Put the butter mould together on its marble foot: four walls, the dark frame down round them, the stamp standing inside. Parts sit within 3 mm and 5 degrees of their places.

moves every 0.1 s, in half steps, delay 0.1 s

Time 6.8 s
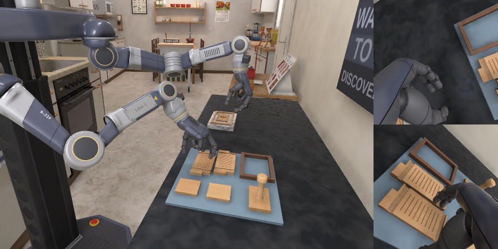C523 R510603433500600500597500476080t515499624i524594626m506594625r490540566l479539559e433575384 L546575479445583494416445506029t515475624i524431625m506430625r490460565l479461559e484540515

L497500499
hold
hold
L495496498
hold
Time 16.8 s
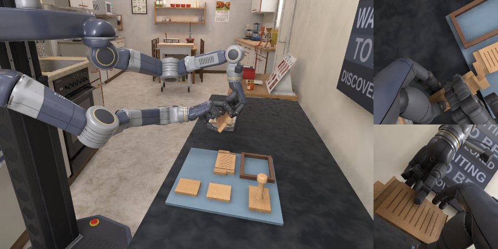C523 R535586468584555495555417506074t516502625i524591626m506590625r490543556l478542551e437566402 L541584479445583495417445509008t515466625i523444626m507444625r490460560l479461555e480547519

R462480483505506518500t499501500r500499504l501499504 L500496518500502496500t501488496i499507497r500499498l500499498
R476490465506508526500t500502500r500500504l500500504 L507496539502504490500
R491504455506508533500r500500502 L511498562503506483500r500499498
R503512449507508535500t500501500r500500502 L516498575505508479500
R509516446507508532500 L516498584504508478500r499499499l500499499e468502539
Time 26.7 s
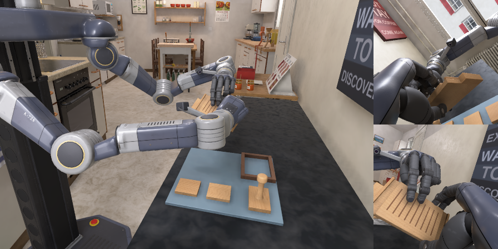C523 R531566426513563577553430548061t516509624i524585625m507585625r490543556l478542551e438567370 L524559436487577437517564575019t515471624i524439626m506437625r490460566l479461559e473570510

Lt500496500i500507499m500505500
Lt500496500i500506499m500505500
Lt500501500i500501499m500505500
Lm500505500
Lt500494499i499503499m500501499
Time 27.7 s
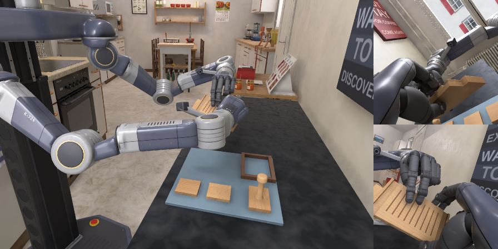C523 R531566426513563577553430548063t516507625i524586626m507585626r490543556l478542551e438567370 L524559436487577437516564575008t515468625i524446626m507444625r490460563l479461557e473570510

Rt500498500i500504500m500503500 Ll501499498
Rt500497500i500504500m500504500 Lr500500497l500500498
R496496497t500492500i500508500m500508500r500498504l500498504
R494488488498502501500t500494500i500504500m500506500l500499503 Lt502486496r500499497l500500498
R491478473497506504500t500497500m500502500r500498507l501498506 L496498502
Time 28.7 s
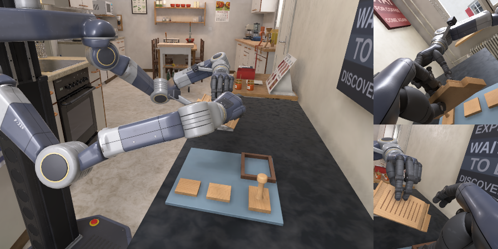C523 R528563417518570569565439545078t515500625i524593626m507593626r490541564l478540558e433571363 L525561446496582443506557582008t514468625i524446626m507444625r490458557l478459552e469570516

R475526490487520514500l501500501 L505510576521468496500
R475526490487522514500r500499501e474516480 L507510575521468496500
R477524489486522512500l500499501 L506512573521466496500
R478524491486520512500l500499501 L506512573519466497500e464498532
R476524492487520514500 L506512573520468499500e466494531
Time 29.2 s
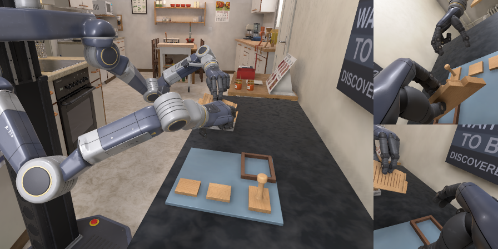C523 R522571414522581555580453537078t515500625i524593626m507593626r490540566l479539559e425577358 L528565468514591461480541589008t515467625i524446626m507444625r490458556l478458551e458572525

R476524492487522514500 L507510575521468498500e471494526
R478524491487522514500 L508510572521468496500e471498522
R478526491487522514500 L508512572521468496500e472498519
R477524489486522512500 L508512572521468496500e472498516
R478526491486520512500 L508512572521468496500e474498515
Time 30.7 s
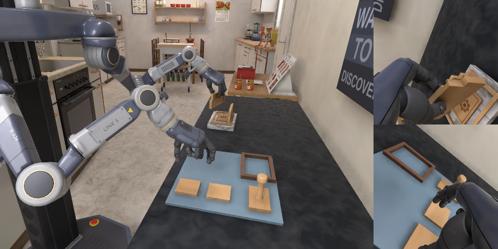C523 R505593406508599509599493489078t515500625i524593626m507593626r490540566l479539560e420583361 L538578532523590537412503547008t515467625i524446626m507444625r490458556l478458551e439571537

R486530494488518511500 L505552531517472498500
R489532497491514509500 L503556514514478497500
R495530498494508505500 L499548503510484497500
R497518499497504504500 L496528497506492499500
hold
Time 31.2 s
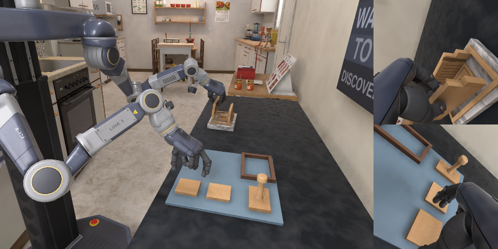C523 R502602404500600500597500477078t515500625i524593626m507593626r490540566l479539560e421584364 L539591539514584552404500527008t515467625i524446626m506444626r490457556l478458551e437577532

hold
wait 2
R497500499 L499498498
L498498496
hold
hold
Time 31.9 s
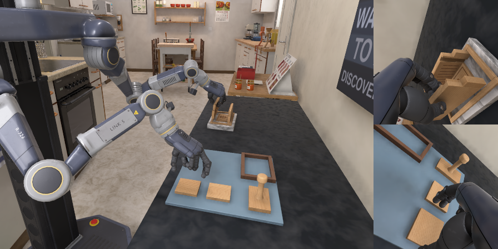C523 R502602404500600500597500476078t515500625i524593626m507593626r490540566l479539560e421584365 L539592539514584553404500527008t515467625i524446626m506444626r490457556l478458551e437578531

L497496499
hold
R497500499 L497496499499500498500
R499512498 L498498501501498493500
R499526498 L498498501502496490500
R499532498 L500496500503494489500
R499532498 L500498500503496489500
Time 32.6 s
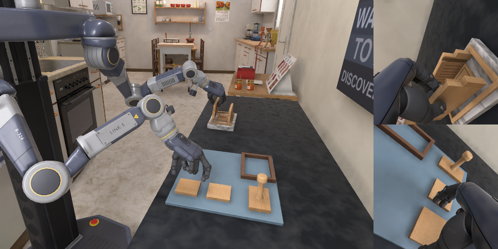C523 R502606404500600500597501476078t515500625i524593626m507593626r490540566l479539560e420585365 L539591539517583553403504525008t515467625i524446626m506444626r490457556l478458551e436580530

R499532498 L497504499501498493500
R499528498 L497510499
R500514500 L497512499
R498504501 L497512499
L497508499e496500500
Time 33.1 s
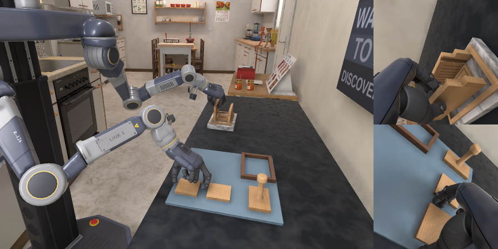C523 R503613404500600500597500476078t515500625i524593626m507593625r490540566l479539560e417587365 L539594539520582554403508523008t515467625i524446626m506444626r490457556l478458551e434583528

R497500499500500500500m500501500 L496506497e496500502
L494504496
L491502496
L494502501496500500500
L498506505490500503500
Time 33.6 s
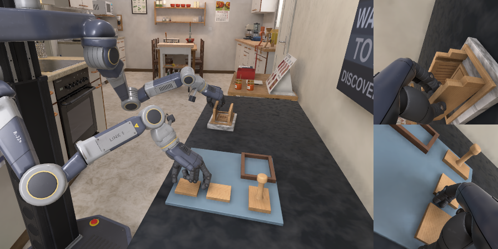C523 R503613404500600500597500476078t515500625i524593626m507593625r490540566l479539560e417587366 L538596539520582554403508524008t515467625i524446626m506444626r490457556l478458551e432584527

L499506507488500504500
Rm499501500 L501506506488500504500
L500508509488500504500
L499506507490500503500
L500502504494500501500
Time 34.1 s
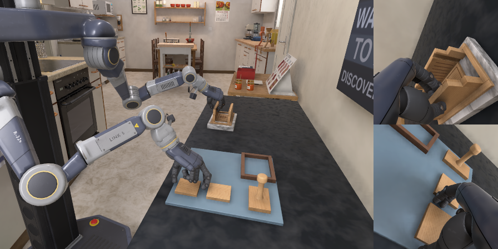C523 R503613404500600500597500476078t515500625i524593626m506593625r490540566l479539560e417587366 L539598540517587545403507523008t515467625i524446626m506444626r490457556l478458551e433582528

L498498501
hold
hold
R498500501t500503500i500497500m501496500 Lt502491498i498507497m500503498
Rt500511500i500489500m501488500 L497496499t501497499i499502499m500501499
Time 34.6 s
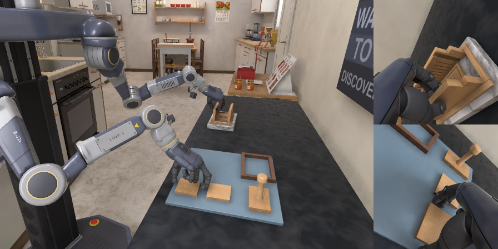C523 R503613404500600500597500476078t515500625i524593626m506594625r490540566l479539560e417587366 L539599541517589543403508523008t515467625i524446626m506444626r490457556l478458551e433582529

Rt500511500i500489500 Lt500501500i500499500m500499500
Rt500511500i500489500m500488500 Lt500502500i500498500m500498500
Rt500502500i499500500m500499500 Lt500503500i500497500m500496500
Rt500509500i499498500m499497500r500500498l500501498 L497494499t500504500i500496500m500495500
Rt501517499i499495500m499495499r500500497l501500497 L497476499499504503500t500510500i500485500m500488500r500502503l501502502
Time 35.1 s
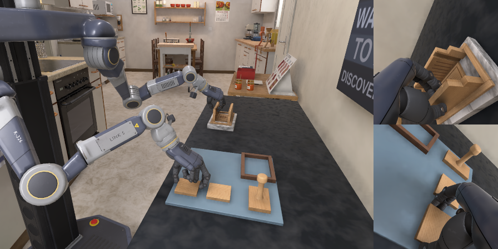C523 R503613404500600500597500476065t515505625i524585626m507585625r490540566l479539560e417587366 L539599541517589543403508523014t515471625i524443626m506441625r490457556l478458551e433582529

Rt501519499i500492500m500493499r500500497l501500497 L498456496500508504500t500510500i500484500m500487500r500501503l501503503
Ri500491500m500491499r500500497l501501497 L497442481499512507500t500506500r500502506l500501504
R497496499t500518499i499490500r500500497l501501498 L493438461497514508500i500495500r500500504l500501503e525462528
R497474499496498500500r500500497l500500498e514486493 L489446438497514508500t500499500r500500503e525468519
R499450503490494498500r500500497l500500498 L487460421500514509500r500500502l501500502e527478509
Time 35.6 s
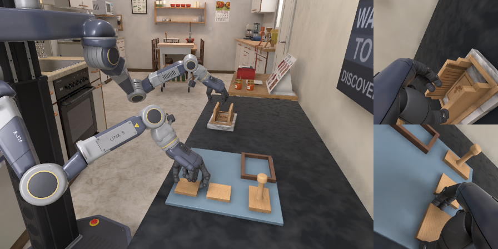C523 R503613404500600500597500476063t516507625i524585626m506585625r490540561l479540555e417587366 L538587537516590541405503530038t515480625i524427626m506427625r490459562l478460555e437575534

R503440510482490496500 L488466414500514509500r500500502l501500502e533482503
R505442522476484497500i500491499r500501497l500501498 L486468415497514508500r500500502e535480502
R510454533471482497500 L486468415497514508500r500500502l500500502
R511470539469482496500 L486466415497514508500
R511478539468482494500r499501499l500501499 L487466412497514508500r500501501l500500502
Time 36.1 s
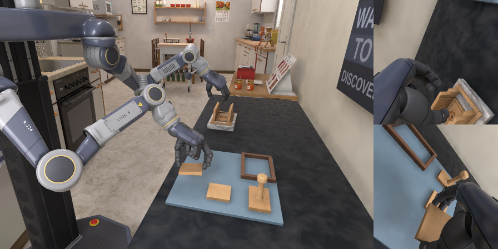C523 R505598409504598479599493490063t515507625i524585625m506585625r490541557l479541552e427579367 L535577512514592538410496544038t515479625i524427626m506427625r490459565l479461558e446570535

R513478538470482493500 L485466413497514508500r500501501
R511478539470482495500 L485466413498514510500
R511478539469480496500r500501499 L486466415500512509500e557464484
R511478539469480496500 L488468414499512507500e555464481
R511478539470482495500 L485468413497514508500e556466474
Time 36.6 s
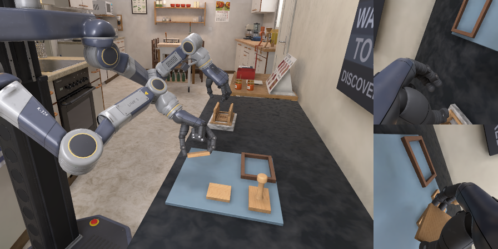C523 R509592419515587453599489510063t515507625i524585625m506585625r490542556l478542551e436571374 L532568488511593535417489555038t515479625i524427626m506427625r490460566l478461560e460562532

R511480539470482495500 L485466413497514508500
R510480537470480493500 L486466415497514508500
R510480537470480493500 L486466415497514508500
R510480537469482496500 L485466413499514507500
R512480537469482496500 L487466412499514507500e550458452
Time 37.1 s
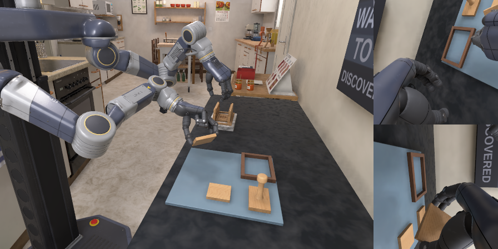C523 R513587429529569433595490531063t515507625i524585625m506585625r490542556l478542551e441564383 L528560465509594532427484566038t515479625i524427626m506427625r490460566l478461560e475553522

R512480537470480495500 L488468414497514508500e544440462
R510480537470480495500 L486472420497514508500e536448464
R509480536470482493500 L486478429497514508500e531464455
R509478536470482493500 L491500455497514508500
R509480536469480496500 L497520486499512507500
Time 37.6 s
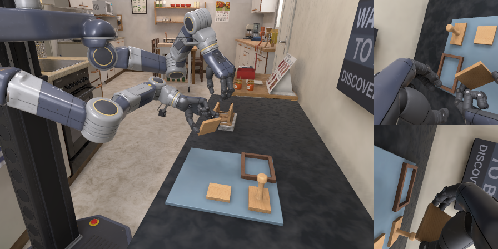C523 R517581438543548423588497547063t515507625i524585625m506585625r490542556l478542551e444557393 L525553445505595530436480574038t515479625i524427626m506427625r490460566l478461560e487540510

R512482537469480496500 L498518501
R510484533473482496500e504480525
R506484526478486496500t502518499r500501500l500500499e503482519
R504488516483490497500
R499494507
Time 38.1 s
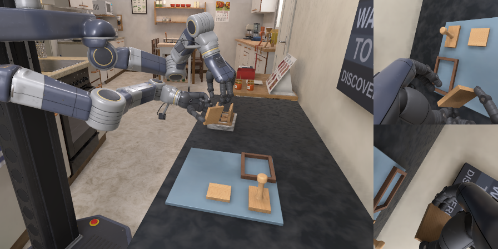C523 R521575448557523421579509561063t515507625i524585625m506585625r490543556l478542551e445552399 L525556443504595529441478578038t515479625i524427626m506427625r490460566l478461560e487542510

R498496501499498498500
hold
hold
R497498499500500500500 L498520501503500501500t500494500i500507500m500505500
L500540504505500502500
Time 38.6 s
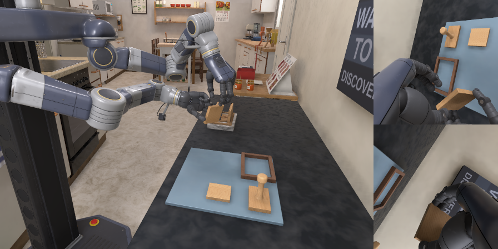C523 R522575449559521422578510562063t516507625i524585625m506585625r490543556l478542551e445552400 L525556443504595530441478578037t515479625i524427626m506427625r490460566l478461560e487542510

L500546509t500494500i500508500m500505500
L499540512t500494500i500508500m500506500
L499524507t500495500i500508500m500505500
Lt500495500i500508499m500506500
Rt500519499 L497498499t500494500i500508499m500506500
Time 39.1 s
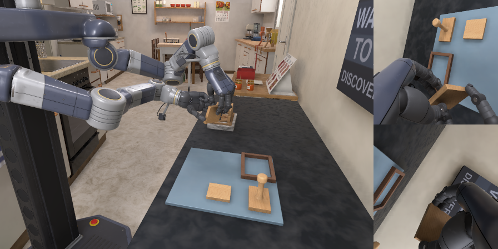C523 R522575449559521422578510562063t516507625i524585625m506585625r490543556l478542551e445552400 L526566445503595532441476577017t515469625i524440626m506436626r490460566l478461560e484549511

Lt500494500i500507500m500506500
Lt500496500i500506500m500506500
Lt500499499i499500499m500506499
Lm500506500
Lt500494499i499504499m500501500
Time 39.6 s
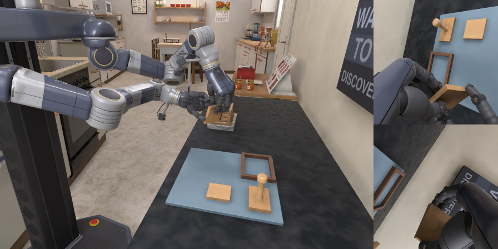C523 R522575449559521422578510562063t516507625i524585625m507585625r490543556l478542551e445552400 L526566445503595532441476577008t515467625i524445626m506445626r490460566l478461560e484549511

Lt501489498i499507499m500501499r500500499l501500499
Lt501485496i499509498m499504497r500500497l501500497
Rt500514499i499493500m500493499 Lt501484495i498510497m499506496
Rt500505500i500498500m500498500 Lr500500497l501500497
R499496498t500499500i500501500m500501500 L497496499i497510496r500500497l501500497
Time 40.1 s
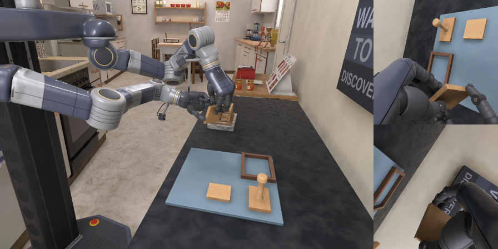C523 R522575449559521422578510562063t516507625i524585625m507585625r490543556l478542551e445552400 L526566445503595532441476577006t515465625i525446627m506445625r490460563l479461557e484549511

Rt500498500i500502500m500502500
R496500500t500497500i500503500m500503500 Lm500505498r500500497l500500498
R484514513504502500500t500496500i500504500m500504500 Lr500499497l500500498
R471530526510506502500t500495500i500506500m500506500r500498503l501499503 L497494499
R463544532515510503500t499497500r500497504l500499503 L501478497502504499500t503485495m500506497r500499498l500499498
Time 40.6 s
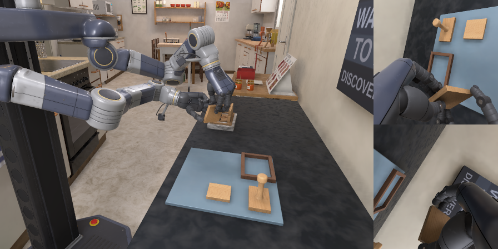C523 R520577451558523422579509561072t516503625i524590625m507590625r490543556l478542551e444552401 L526566445503595532441476577005t514465625i524446626m506444626r490460559l479461553e484548511

R464548525521512503500r500498506l501498506 L504460495502508499500
R479534497526516502500l500499503 L509444495502512499500
R497518468530518505500 L512436501504516498500r500499499l500499499e514452493
R507510452532518506500r500500502l500500502 L514452524505520497500
R510506445531520504500r500500502 L516476553504524495500
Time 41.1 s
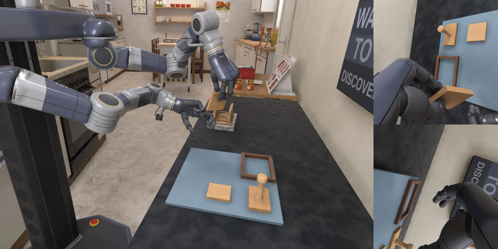C523 R515587450545543422587499550078t515500625i524593625m507593625r490540563l478540556e441557405 L529553446508594533450475583006t514466625i524446626m507444625r490459557l478459552e487540509

R511506447531520504500r500500502 L516500575503526496500r499499499l500499499
R511504447531518504500r500500502l501500502 L513516583504524498500
R512504444531518504500 L510524582505522497500
R511506443532520506500e502508456 L510524580505522497500e463520546
R509506444532520506500e501508457 L510524580505524497500e462516544
